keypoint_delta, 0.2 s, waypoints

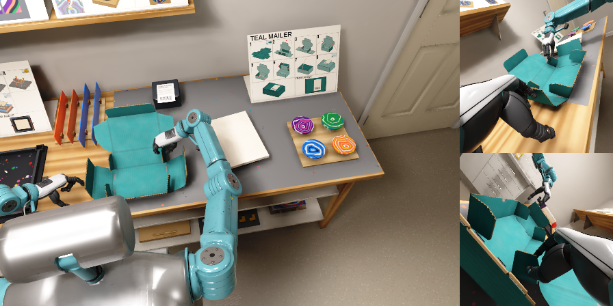R -263 1014 722, -30 95 10, -93 -26 -26, 10, tips 15 30 124, 15 65 125, 6 43 75. L -543 989 523, 28 96 9, -43 21 -88, 50, tips 15 -3 124, 15 -91 125, 6 -44 74. Base. Camera 1887, 0 82 58, 100 0 0

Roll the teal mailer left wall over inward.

R500504500495498500503500502t500503500i500497500m500500500 L500500500498501496502499504t500500500i500500500m500500500 B500500500
